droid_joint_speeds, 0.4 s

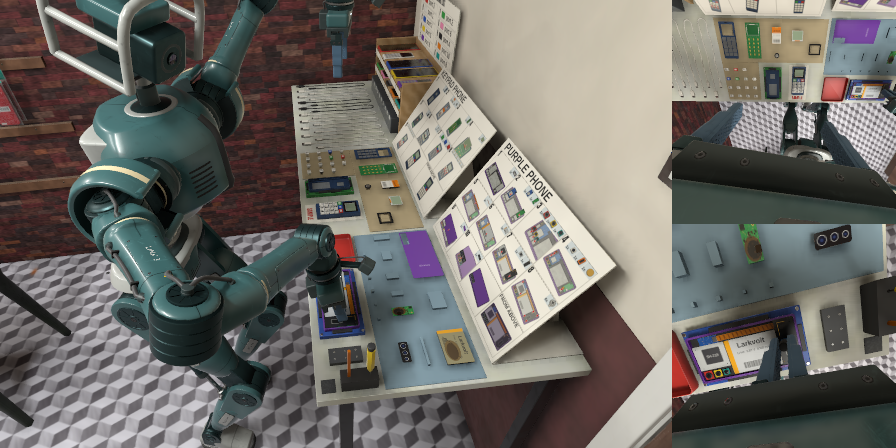R joints 101 50 -115 121 -106 67 -118, 424 -193 41, 23 1 -97, 21 -98 4, 11. L joints 155 45 -123 93 -47 106 -139, 382 264 401, 0 0 -100, 0 -100 0, 110. Torso joints 385. Base. Camera 488 -760 776, -9 75 -65, 99 11 -2

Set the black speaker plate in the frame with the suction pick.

[-0.01, 0.02, -0.01, 0.01, -0.02, -0.01, 0.00, 1.00, 0.00, 0.00, 0.00, 0.00, 0.00, 0.00, 0.00, 0.00, 0.000, 0.000, 0.000, 0.000]
